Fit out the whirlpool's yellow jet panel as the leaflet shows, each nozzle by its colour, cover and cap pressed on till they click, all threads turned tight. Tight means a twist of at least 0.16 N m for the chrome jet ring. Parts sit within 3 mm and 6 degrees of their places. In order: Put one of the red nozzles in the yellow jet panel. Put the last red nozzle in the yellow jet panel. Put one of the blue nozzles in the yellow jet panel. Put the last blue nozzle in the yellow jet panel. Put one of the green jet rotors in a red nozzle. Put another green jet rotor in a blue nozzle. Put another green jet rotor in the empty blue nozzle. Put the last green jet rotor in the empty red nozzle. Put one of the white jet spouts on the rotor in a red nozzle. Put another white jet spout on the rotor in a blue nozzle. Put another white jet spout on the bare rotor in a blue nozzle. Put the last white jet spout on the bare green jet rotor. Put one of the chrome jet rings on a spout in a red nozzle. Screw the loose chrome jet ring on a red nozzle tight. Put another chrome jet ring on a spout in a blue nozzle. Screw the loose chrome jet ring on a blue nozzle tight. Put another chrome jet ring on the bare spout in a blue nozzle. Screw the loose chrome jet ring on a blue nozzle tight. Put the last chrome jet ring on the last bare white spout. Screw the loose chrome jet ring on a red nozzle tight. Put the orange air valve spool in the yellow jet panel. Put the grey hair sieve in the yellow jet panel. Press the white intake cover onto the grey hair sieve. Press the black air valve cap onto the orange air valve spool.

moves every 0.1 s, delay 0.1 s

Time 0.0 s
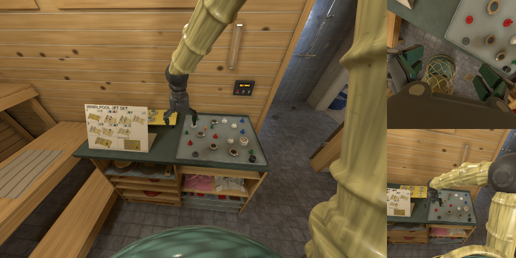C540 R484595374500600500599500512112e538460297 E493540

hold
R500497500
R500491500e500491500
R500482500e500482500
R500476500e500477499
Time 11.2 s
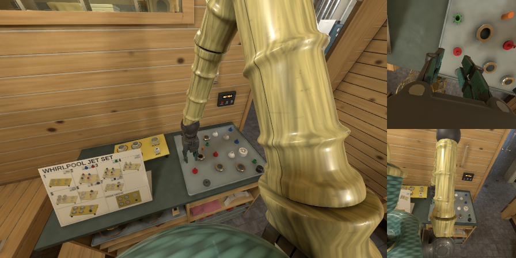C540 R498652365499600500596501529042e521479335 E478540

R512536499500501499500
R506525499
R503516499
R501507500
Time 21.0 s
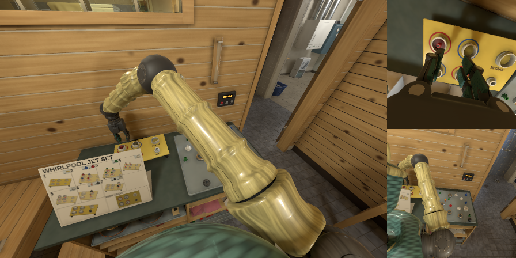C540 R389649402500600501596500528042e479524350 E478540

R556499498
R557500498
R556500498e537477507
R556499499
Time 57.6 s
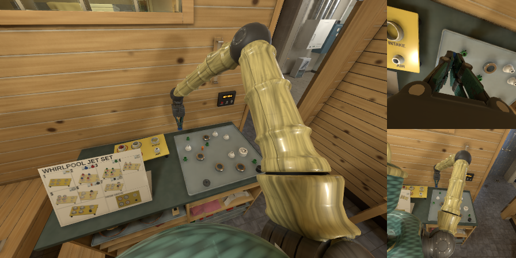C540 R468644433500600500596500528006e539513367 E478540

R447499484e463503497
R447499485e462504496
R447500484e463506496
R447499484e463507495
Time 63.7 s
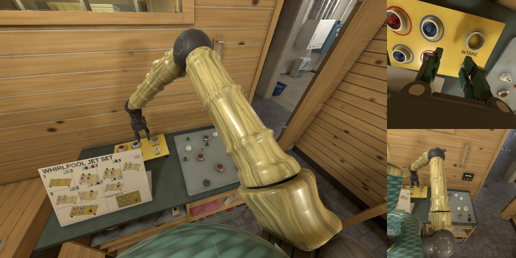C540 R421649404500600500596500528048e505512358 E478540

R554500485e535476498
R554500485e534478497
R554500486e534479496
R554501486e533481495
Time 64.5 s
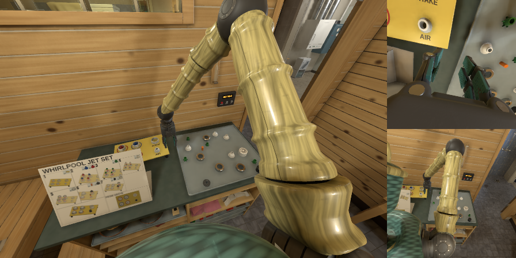C540 R465649393499600501596501528048e531496354 E478540

R539522490e511502503
R529529492e501509507
R520530494e494512509
R512524497
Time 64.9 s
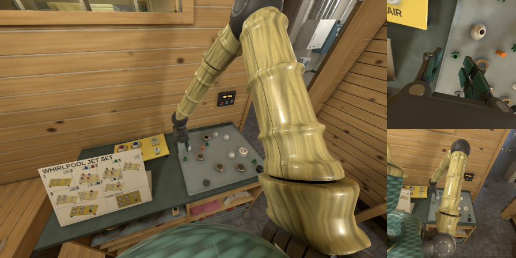C540 R483659388499600500596501528048e536498356 E478540

R505516499
R502508499
R500502499
hold
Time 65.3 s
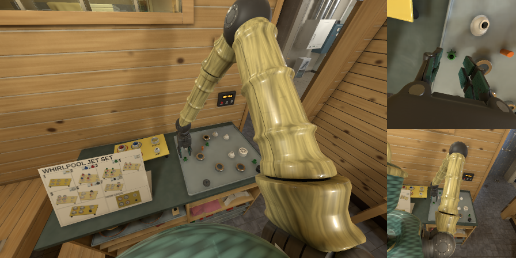C540 R485665387500600500596500528048e534500358 E478540

hold
hold
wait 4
R499504500
R499509499
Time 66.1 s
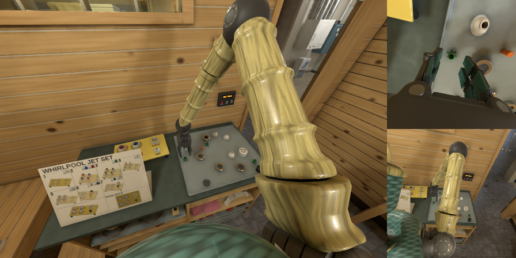C540 R485665387500600500596500528048e534500358 E478540

R500515499
R500519500
R500519500
R500517499
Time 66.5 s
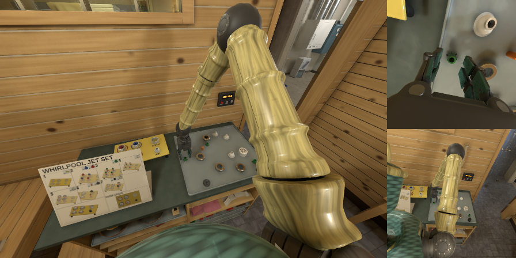C540 R485673387500600500596500528048e529506361 E478540

R500511500
R500506500
hold
hold
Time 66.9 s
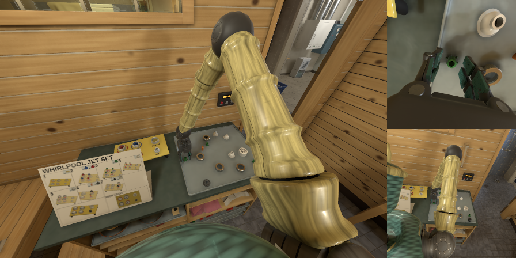C540 R485677387500600500596500528048e527508362 E478540

hold
R500500500500500500460
R500500500500500500460
R500500500500500500460
R500499500500500500473
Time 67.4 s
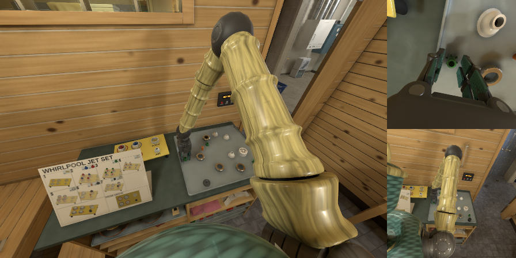C540 R485677387500600500596500528017e527508362 E478540

hold
hold
hold
hold
R499494499
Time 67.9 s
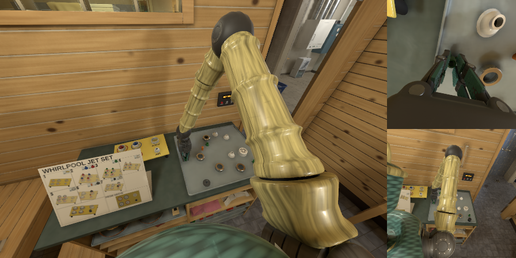C540 R485677387500600500596500528017e527508362 E478540

R499486499e509491496
R499474500e516484492
R497464500e520478488
R491456501e520475485
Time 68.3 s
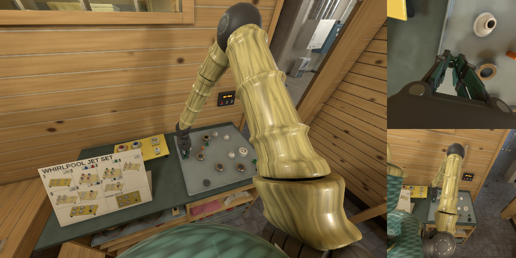C540 R485669387500600500596500528017e530504360 E478540

R483454501e516476485
R473460503e506484488
R463469505e494492492
R455480506e482501498
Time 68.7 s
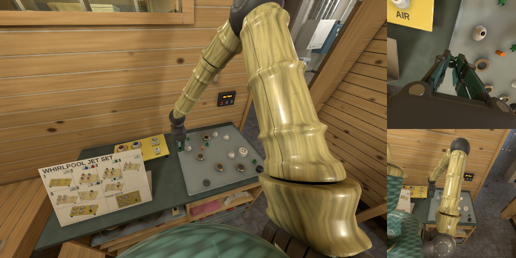C540 R473649389500600500596500528017e535493353 E478540

R449488507e474507501
R446495507e468512503
R445498507e466515504
R445499508e465516504
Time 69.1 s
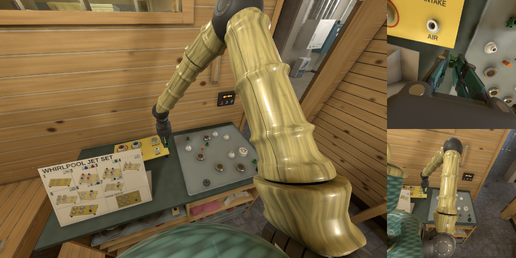C540 R451646392500600500596500528017e522498354 E478540

R445500508e465518503
R444500507e465520502
R445500508e465521501
R445500507e464522500
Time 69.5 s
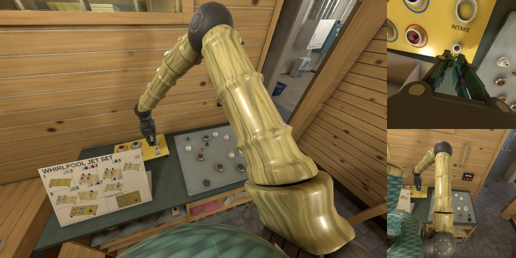C540 R427646395500600499596500528017e507506355 E478540

R445500507e464524499
R444500508e464526498
R444500508e464527497
R445500508e463529496
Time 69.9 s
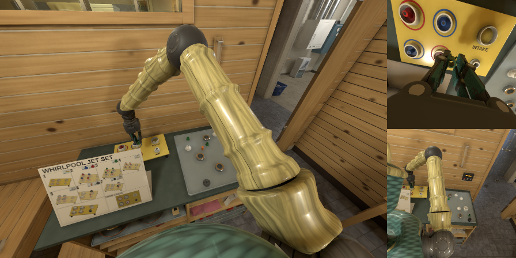C540 R403646398500600499596500528017e491517354 E478540

R446501508e463532495
R448504507e464535494
R452509507501500500500e464539493
R461514506e470538494
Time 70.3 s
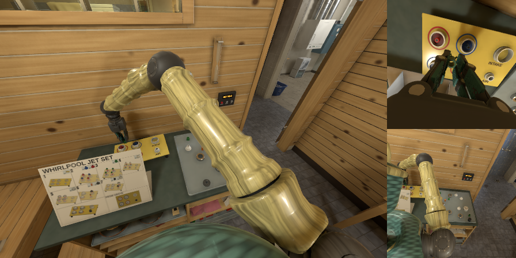C540 R381648401501600499596500528017e476533352 E478540

R470517505
R482516503
R491512502
hold
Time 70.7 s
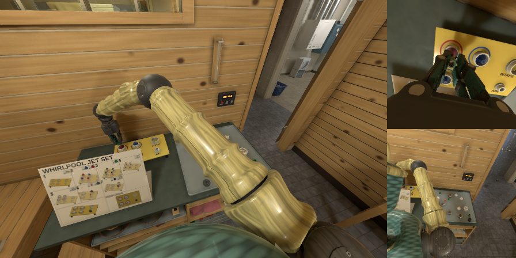C540 R372654402500600500596500528017e468545350 E478540

R500502501
hold
hold
hold
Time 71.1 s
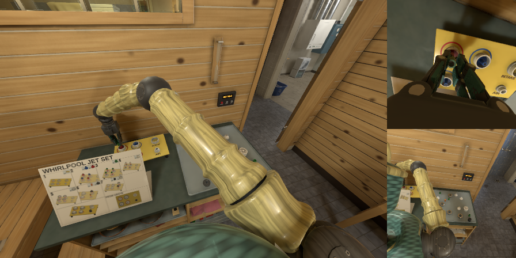C540 R372655402500600500596500528017e468545350 E478540

hold
R501499500
hold
R501500500
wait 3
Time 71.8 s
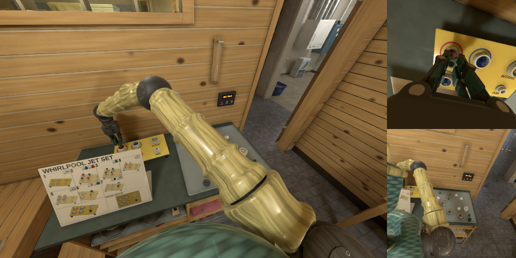C540 R372655402500600500596500528017e468545350 E478540

R500500500
R500501500
R500504500
R500506500
R500507500
R500508500
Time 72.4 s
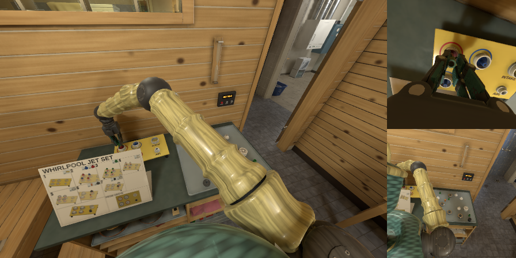C540 R372657403500600500596500528017e467547350 E478540

R500510499
R500512499
R500513500
R500512500
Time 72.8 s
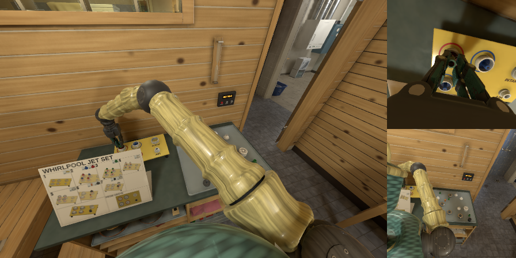C540 R372662402500600500596500528017e467550350 E478540

R500508500
R500505500
hold
hold
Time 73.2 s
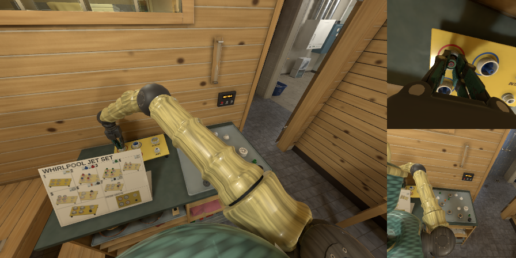C540 R372665403500600500596500528017e466552350 E478540

hold
hold
R500500499500500500531
hold
R500500500
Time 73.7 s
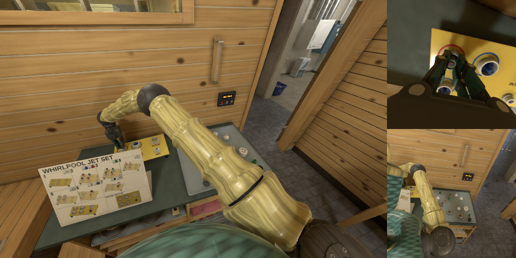C540 R372665402500600500596500528027e466551350 E478540

hold
hold
hold
R500494500
R501486500
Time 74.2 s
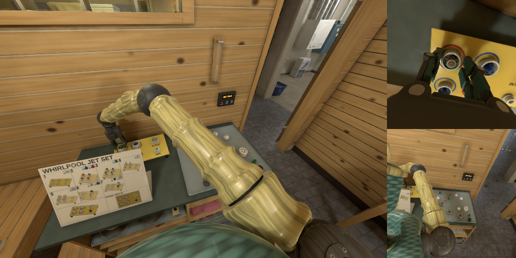C540 R372665402500600500596500528048e466551350 E478540

R505476501
R511471503
R522471506e522471508
R533475509
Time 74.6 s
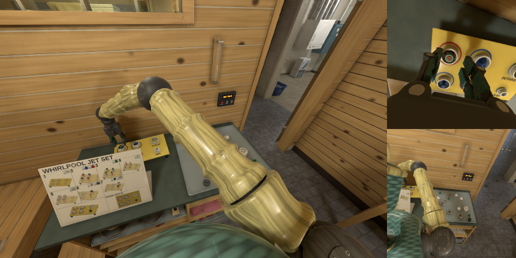C540 R375655404500600501596500528048e472541352 E478540

R543483513
R550491514
R553497515
R554499516e539481514
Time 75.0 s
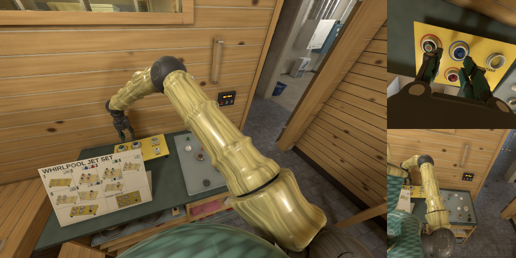C540 R391649408500600501596500528048e482531355 E478540

R555500516e541485515
R554500516
R554499516
R554499515
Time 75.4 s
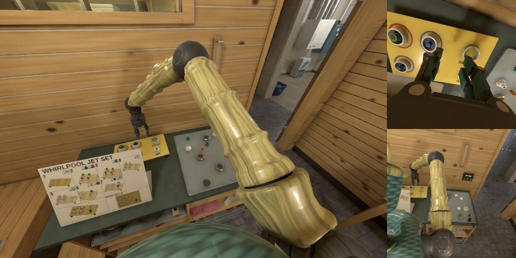C540 R418649416500600500596500528048e503521362 E478540

R554499515e540490510
R555500516
R555500517
R554500516
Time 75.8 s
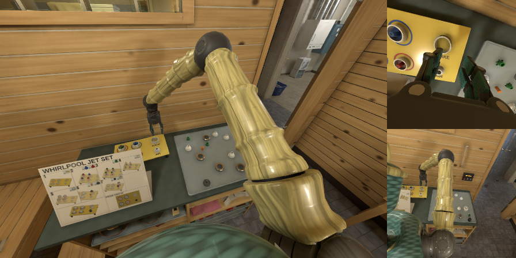C540 R441649423500600500596500528048e521517365 E478540

R553500515e540496506
R554500515
R554502516
R552506516500500500500
